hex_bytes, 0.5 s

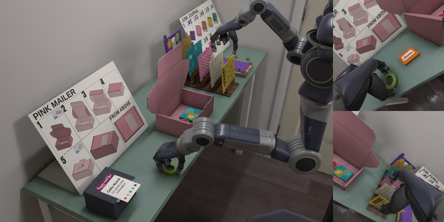R 242 571 1326, 0 100 0, -88 0 47, 74, tips 15 2 124, 24 91 125, 6 91 126, -10 41 66, -21 39 59. L 9 799 846, -1 100 1, 88 1 -47, 41, tips 15 -18 124, 24 -74 125, 6 -74 125, -10 -40 63, -21 -39 57. Base. Camera 815, 0 56 83, 100 1 0

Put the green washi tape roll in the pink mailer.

8008008008008008003A68008008008008008008008008008008008008008008008557D567E800800800BC08008008008008008008008008008027F67CF7FA7F27D4800800800
